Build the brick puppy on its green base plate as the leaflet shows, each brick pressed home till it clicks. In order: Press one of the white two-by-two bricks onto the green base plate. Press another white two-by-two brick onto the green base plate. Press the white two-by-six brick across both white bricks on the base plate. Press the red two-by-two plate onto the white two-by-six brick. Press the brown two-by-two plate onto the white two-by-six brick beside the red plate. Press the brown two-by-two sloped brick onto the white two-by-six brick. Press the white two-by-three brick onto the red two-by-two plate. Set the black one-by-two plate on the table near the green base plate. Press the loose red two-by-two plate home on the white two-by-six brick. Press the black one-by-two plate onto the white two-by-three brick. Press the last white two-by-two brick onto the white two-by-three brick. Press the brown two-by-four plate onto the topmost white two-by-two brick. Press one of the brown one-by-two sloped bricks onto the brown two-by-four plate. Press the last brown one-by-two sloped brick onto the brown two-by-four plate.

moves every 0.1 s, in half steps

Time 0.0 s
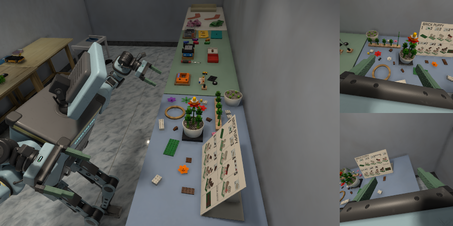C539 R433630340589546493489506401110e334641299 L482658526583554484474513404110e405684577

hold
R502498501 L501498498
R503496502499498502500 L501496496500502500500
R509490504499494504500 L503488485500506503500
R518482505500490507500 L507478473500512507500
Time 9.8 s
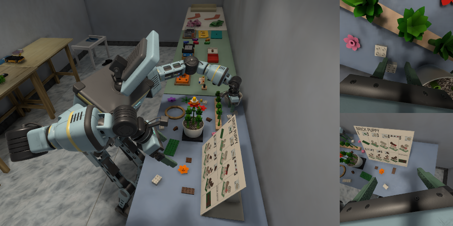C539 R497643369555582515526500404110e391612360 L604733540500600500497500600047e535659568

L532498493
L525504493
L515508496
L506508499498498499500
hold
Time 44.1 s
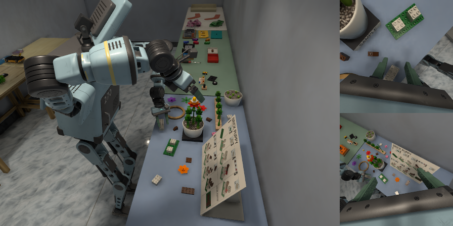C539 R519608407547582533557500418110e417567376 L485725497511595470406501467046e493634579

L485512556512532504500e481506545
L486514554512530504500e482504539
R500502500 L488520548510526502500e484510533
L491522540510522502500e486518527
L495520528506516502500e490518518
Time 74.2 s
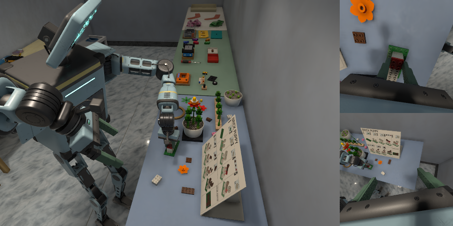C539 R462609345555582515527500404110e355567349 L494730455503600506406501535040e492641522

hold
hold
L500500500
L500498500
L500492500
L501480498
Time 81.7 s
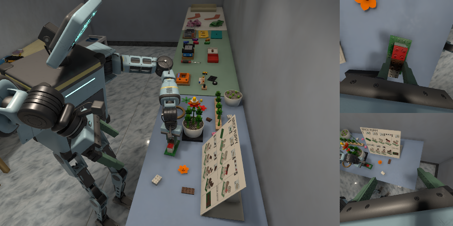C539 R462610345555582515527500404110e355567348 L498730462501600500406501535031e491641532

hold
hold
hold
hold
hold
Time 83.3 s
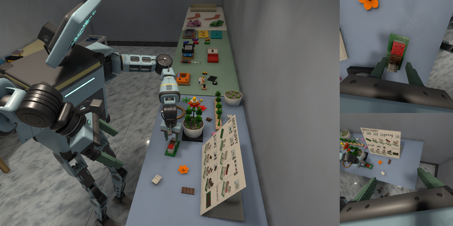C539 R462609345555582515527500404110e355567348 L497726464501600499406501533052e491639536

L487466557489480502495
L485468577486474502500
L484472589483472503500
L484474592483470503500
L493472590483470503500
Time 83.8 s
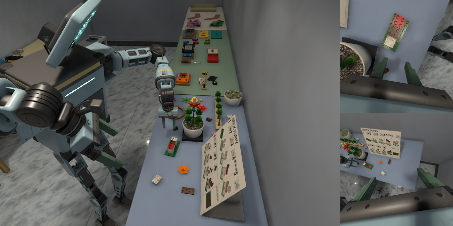C539 R462609345555582515527500404110e355567348 L494717485501599485400502509047e479634564

L508466586484474501500
L528464578487478501500
L549466566490480500500
L566476556490480500500
L580490546488478496500
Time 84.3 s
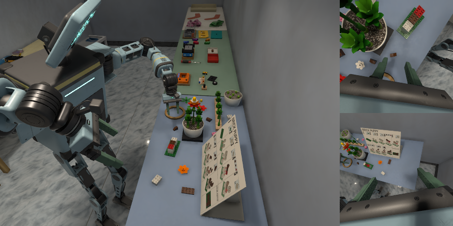C539 R462609345555582515527500404110e355567348 L504708505504596473401501487047e463629582

L588508538486474495500
L594522530485472494500
L595532525485470494500
L596538524485468494500e527508475
L597538522484468491500e531510470
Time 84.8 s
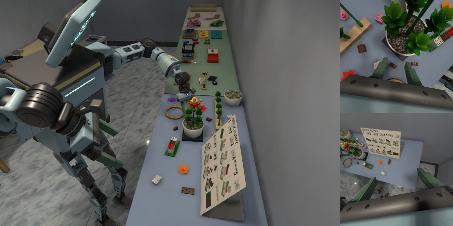C539 R462609345555582515527500404110e355567348 L530714512517591462408501460047e466631579

L599536523485468490500
L596540524486468488500
L596538524486468488500
L592538523486470488500
L579538519490474490500
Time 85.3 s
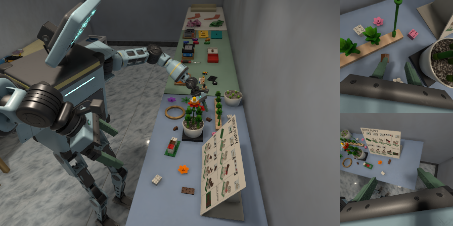C539 R462609345555582515527500404110e355566349 L554723518535584458423501437047e475638568

L560536515493480493500
L539530508495486494500
L519524504498492496500
L507512500
L501506498
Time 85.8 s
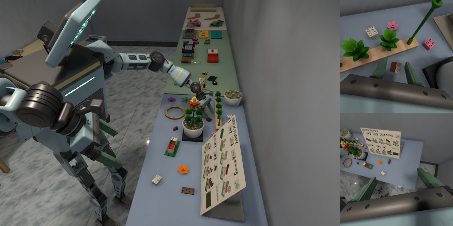C539 R462609345555582515527500404110e355566349 L566731520545579459432501426047e478646561

hold
hold
hold
L498504499
L496510499498502499500
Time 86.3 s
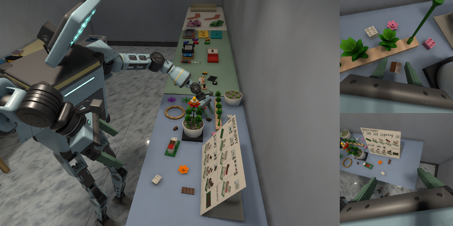C539 R462609345555582515527500404110e355566349 L566732520546579459432501427047e478647561

L494522498
L495532497
L498534496
L500530500
L499520502
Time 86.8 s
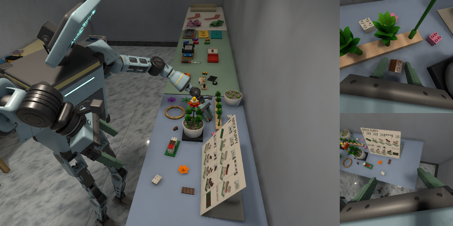C539 R462609345555582515527500404110e355566349 L565740520545579458432500427047e478653558

L500510500
hold
L500502500499500502460
L500502500499500502460
L500502500500500500460
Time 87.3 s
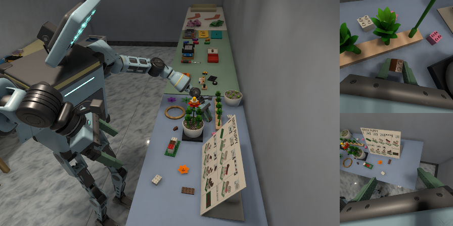C539 R462609345555582515527500404110e355566349 L565741520545579457432499427032e478654557

L502502501501500498468
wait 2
L502500501
L502496501
L502484501
L501466498
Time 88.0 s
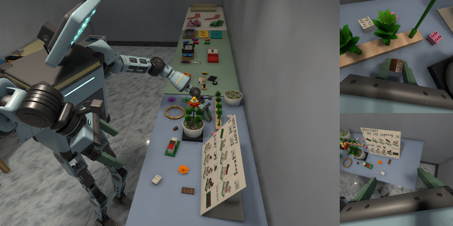C539 R462609345555582515527500404110e355566349 L565739520545579458432500427031e478653558

L498446499
L497428498
L491416499499496502500
L481414496499492502500
L469418495499490502500e475432546
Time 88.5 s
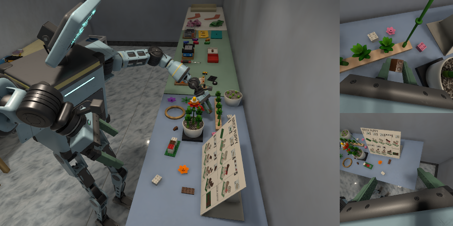C539 R462609345555582515527500404110e355566349 L563719520546579459434500425031e475638568

L461422492499486502500e468444546
L453424491499482502500
L445422491499480502500
L441424490499478502500
L442430489500476500500
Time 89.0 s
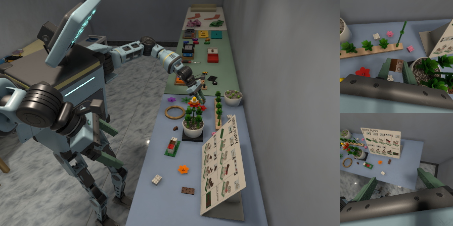C539 R462609345555582515527500404110e355566349 L549698518552579467447500415031e463628582

L439446486500474500500
L435470484499472502500
L433492480499470502500
L430512478500466500500
L428524477500466500500
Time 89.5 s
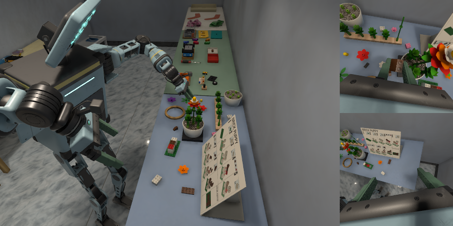C539 R462609345555582515527500404110e355566349 L531691514559579483473500404031e457627586

L426530477500466500500
L426532477500464500500
L424532476500464500500
L424532476499464502500
L428534477499464502500e559512444
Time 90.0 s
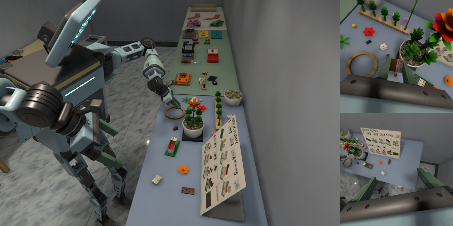C539 R462609345555582515527500404110e355566349 L510699508562579503506500400031e466630579

L434540476502464501500
L442548474502464501500
L449560472500464500500
L459570471500464500500
L466576471500466500500
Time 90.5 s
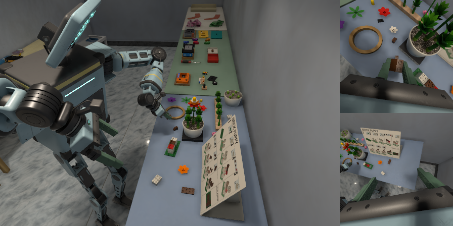C539 R462609345555582515527500404110e355567349 L495714501557579524539500408031e483640557

L472578473500470500500
L478576479500474500500e512552435
L483568486500482500500e505542452
L490560490500490500500e499536467
L495548497e495526482
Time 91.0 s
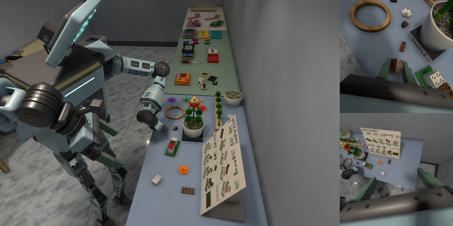C539 R462609345555582515527500404110e355567349 L489734496551579536557501418031e485654541

L498530499498498499500e497514490
L500516500e498508496
L500508500
hold
L500500500
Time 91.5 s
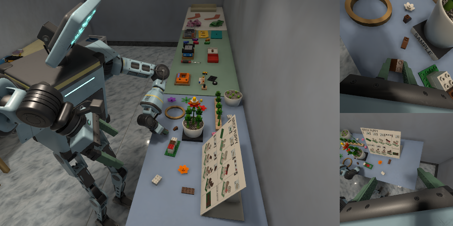C539 R462609345555582515527500404110e355566349 L489738496551579536558500418031e485656539

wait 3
L500502500
L500504500
L500508500
L500508500
L502506501
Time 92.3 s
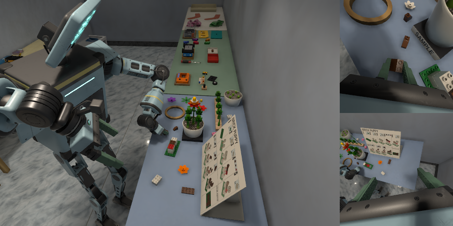C539 R462609345555582515527500404110e355566349 L489740496551579536558500418031e484657539

L502506501
L500506500
L500500500
hold
hold
